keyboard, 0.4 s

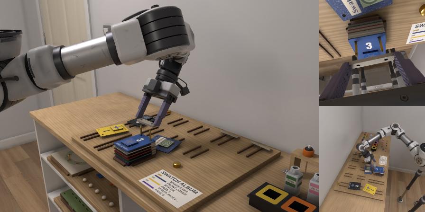R -41 319 831, -42 81 -40, 68 0 -73, 74. Base. Camera 448, -1 32 95, 100 2 0

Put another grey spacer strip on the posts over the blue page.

> a3 f5 s1 k1 e2 x10
